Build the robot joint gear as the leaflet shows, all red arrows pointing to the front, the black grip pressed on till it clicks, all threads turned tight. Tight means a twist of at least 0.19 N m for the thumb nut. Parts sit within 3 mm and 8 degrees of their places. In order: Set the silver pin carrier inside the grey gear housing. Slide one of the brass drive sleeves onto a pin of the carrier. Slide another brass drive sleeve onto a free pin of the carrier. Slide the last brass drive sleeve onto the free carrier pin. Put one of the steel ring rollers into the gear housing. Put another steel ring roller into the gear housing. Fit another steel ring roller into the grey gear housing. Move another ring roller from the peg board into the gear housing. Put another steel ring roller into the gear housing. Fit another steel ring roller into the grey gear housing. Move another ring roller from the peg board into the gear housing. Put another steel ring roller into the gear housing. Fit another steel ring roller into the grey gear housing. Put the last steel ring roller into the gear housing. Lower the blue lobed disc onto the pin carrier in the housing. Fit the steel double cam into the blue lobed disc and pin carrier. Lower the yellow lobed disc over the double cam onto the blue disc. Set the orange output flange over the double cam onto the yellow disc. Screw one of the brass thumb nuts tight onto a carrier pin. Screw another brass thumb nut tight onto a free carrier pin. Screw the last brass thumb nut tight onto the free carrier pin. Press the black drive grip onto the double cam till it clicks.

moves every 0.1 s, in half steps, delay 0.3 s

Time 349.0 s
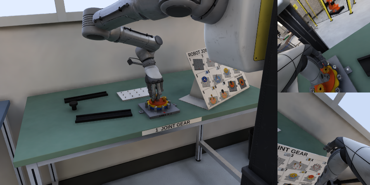C522 R623538564500600500465500594104t509490633i525612635m507613635r489613631e711487503 L510606504500600500459500591026t515470634i525428636m507428635r489457571e458516467

L494512494i500506500m500506500
L496510495500504500500t501496500i500501499m500506499
L499504497499508502500t500499500m500500499
L498500499499510502500t501485496i499509498m500507497r500500499
L498500499500516500500t503470488i497518495m499514494r500500497
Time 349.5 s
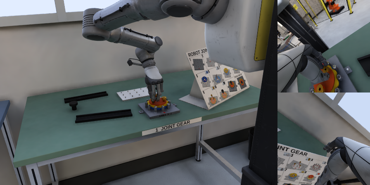C522 R624538565500600500465500594104t509490633i525612635m507613635r489613631e711487503 L510608504500600500459500591019t516467634i526431636m507432636r489456571e458516467

L498500499500534500500t503468486i497519494m499516493
L498500499500554500500t503469486i497519493m500516493r500500497e530498529
L499500497500570500500t504466484i497521492m500517492r500500497
L499500497502574501500t504463481i496524490m500519491r500500497e534492533
L495498497502552501500t504463481r500500497
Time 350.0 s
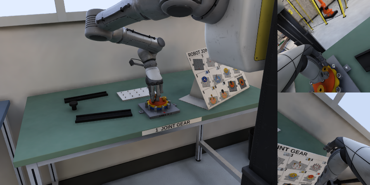C522 R624538565500600500465500594104t509490633i525612635m507613635r489613631e711487503 L510608504500600500473500596014t516464634i526433636m505434635r489456569e461517470

Lt504464482m501516492r500499497
Lt503465483m502515492r500499497
Lt503468484i494523490r500499497
Lt502476490i495517494m501511495
L495496497t500491497i497506498m500504498r500500501
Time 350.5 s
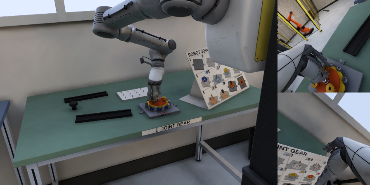C522 R624538565500600500465500594104t509490633i525612635m507613635r489613631e711487503 L511608504501600500520500598011t517462633i529433636m504436634r489456564e467515475

L495494497t500499500i499499500m499500500
L498492496500498500500t500501500m500499500
L498492496500490500500i500499500m500499500
L498490496502456501500i500499500
L498490496502420501500t500501499i500497500m500498499
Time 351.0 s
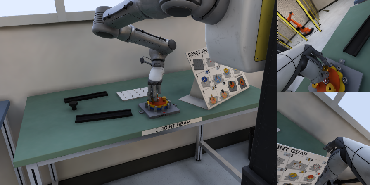C522 R624538565500600500465500594104t509490633i525612635m507613635r489613631e711487503 L511608504500600500520500598015t516465634i529432636m504435635r489455563e466515475

L498494496500400500500t499505500i499495500m501494500r500501503e459504460
L495498497498402499500i498497500m502494501r500501505
L497498498499438497500t499504501m502497501r500501506
L499498497501476498500i498501499m502499500r500500505
Lr500500503
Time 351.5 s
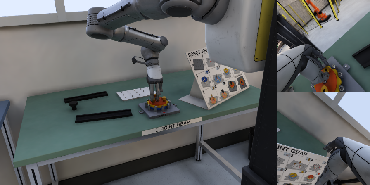C522 R624538565500600500465500594104t509490633i525612635m507613635r489613631e711487503 L510606504499600500472499596020t516466633i528428636m504432634r489456564e460515469

Lr500500502
hold
hold
hold
L497500494
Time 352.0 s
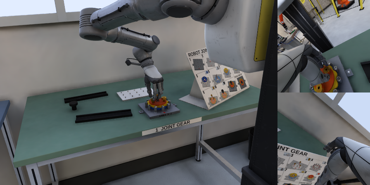C522 R624538565500600500465500594104t509490633i525612635m507613635r489613631e711487503 L510606504500600500447500585026t515471634i526428635m507428635r489457571e456516465

hold
hold
hold
L499506497t501497500i500502500m500503500
L499514497t501495500i500505500m500504500
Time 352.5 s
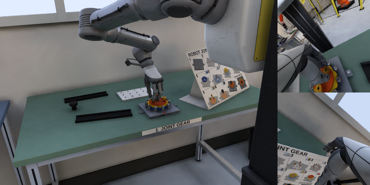C522 R624538565500600500465500594104t509490633i525612635m507613635r489613631e711487503 L510606504500600500447500585026t515471634i526428635m507428635r489457571e456516465

L499510497500502500500i500509500m500504500
L498502499500506500500t501496500i500504500m500504500
L498498499500512500500t500501500i500499500m500502500
L498500499500518500500t501485495i498507497m500507497r500500499
L498500499500534500500t503471489i497515495m499513494r500500497
L499500497500552500500t503471489i498515495m499514494e530496531
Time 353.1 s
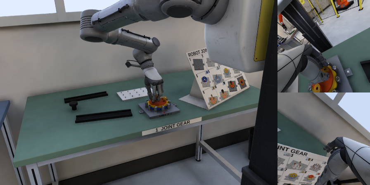C522 R624538565500600500465500594104t509490633i525612635m507613635r489613631e711487503 L510608504500600500448500586018t516467634i526433636m507432635r489457571e456517465

L499498497500570500500t503473489i498515495r500500497
L499498497502574501500t503471488i498517494m500513494r500500497
L499498497502550501500t503468485i497518493m501515493r500500497
L499498497500520500500t504465483i496521492m501517492r500500497
L498498496t504463481i495521491m500518491r500499497
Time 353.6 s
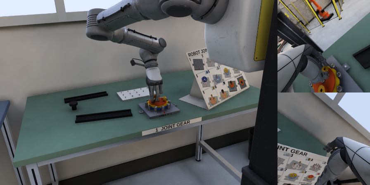C522 R624538565500600500465500594104t509490633i525612635m507613635r489613631e711487503 L510608504501600500484500599014t516464634i526433635m505434635r489457568e462517471

Lt504463481i495522491r500499497
Lt503471488i497517494m500513494r500500498
L499496497t501490497i500506498m501504498r500501501
L500494496502498501500t500501500i501500500m501499500r500501502
L500492496m501499500
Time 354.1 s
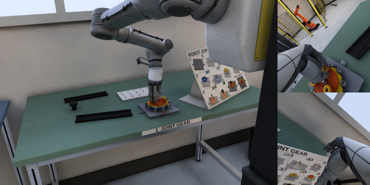C522 R624538565500600500465500594104t509490633i525612635m507613635r489613631e711487503 L510608504501600500506500600013t516463633i525433635m505435634r489456563e465517473

L499490497500494500500i500499500m501499500
L499490497500476500500t500500499m501499500e493494496
L498490499500460500500t500502500i500497500m500497500e487494490
L498494499500470500500t499503500i500496500m500496500
Lt499504500i500498500m500497500r500500502
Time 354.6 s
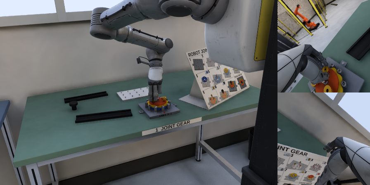C522 R624538565500600500465500594104t509490633i525612635m507613635r489613631e711487503 L510607504500600500504500600018t516466634i527431636m506432635r489457564e464516473

Lr500500504
Lt500502500i499500500r500500505
Lt500501501m501500500r500500504
Lr500500503
L498502496t500498501i500504500m500503501
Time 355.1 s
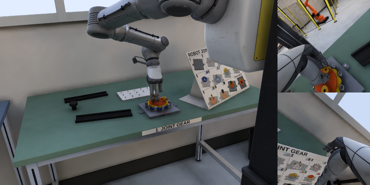C522 R624538565500600500465500594104t509490633i525612635m507613635r489613631e711487503 L510606504500600500485500599025t515470633i526428636m506428635r489457567e462515472

L499506495t501495500i500505500m500504500
L499508495t501494500i500506500m500505500
L499506497t500496499i500502499m500502499
L499504497500496500500t501492497i499503498m500503498r500499498
L501502494500490500500t501487496i499506498m500505498r500500497
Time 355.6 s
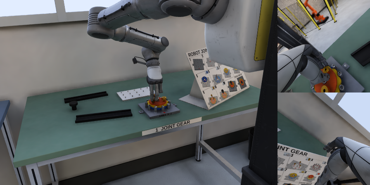C522 R624538565500600500465500594104t509490633i525612635m507613635r489613631e711487503 L510607504500600500486500599022t515469635i526431636m507431636r489457571e462515471

L502500492501484498500t501487496m500505498r500500497
L505500491501480498500t501487496r500500497
L504500493500484500500t501487496r500500497
L503500495500492500500t501487496r500500497
Lt501487496r500500497
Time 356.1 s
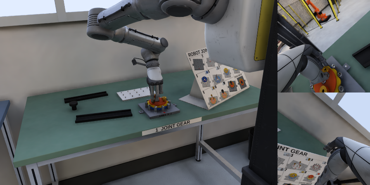C522 R624538565500600500465500594104t509490633i525612635m507613635r489613631e711487503 L511608503500600500479500598017t516466634i526433635m507433634r489457568e461516470

Lt501487496r500499497
Lt501487496r500499497
Lt501487496i499506498
L501500494500496500500t501487496r500499498
L501500494500494500500t501487496
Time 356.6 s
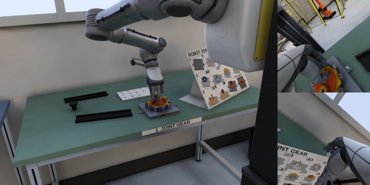C522 R624538565500600500465500594104t509490633i525612635m507613635r489613631e711487503 L511608503500600500472500596016t516466634i526433635m507433634r489456564e460517469

L503498495500492500500t501487497r500498499
L503498495500492500500t501487497i499505499
Lt501486496
L500500496t501486496
Lt501486496
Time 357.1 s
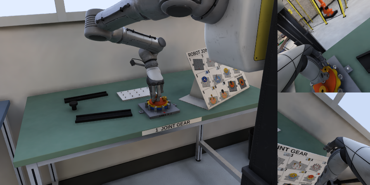C522 R624538565500600500465500594104t509490633i525612635m507613635r489613631e711487503 L511608503500600500468500595016t516466634i526433635m507433634r489454561e460517469

Lt501486496
Lt500493498i499503499m500502499
L500498496t500500499i500501500m500501500
L500494496t500501500i500499500m500499500
L499490497
L491482499501494498500t500499500i500498500m500498500
L474470501500482500500t500500499i500498500m500498500
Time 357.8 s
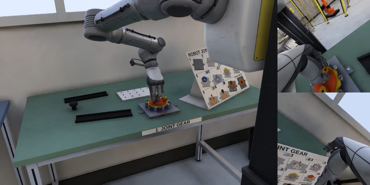C522 R624538565500600500465500594104t509490633i525612635m507613635r489613631e711487503 L512608502500600500466500594019t516468634i526433635m507433634r489453560e459517468

L446472506500462500500t499505500i500494500m500494500r500501503
L414486508500436500500t499508500i500491500m500491501r500502506e449478445
L392498511500420500500t498510500i500489500m500489501r500503507
L385502512501416498500t498511500i500489500m500488501r500502507
L386504513501414498500t498511500i500490500m500489500
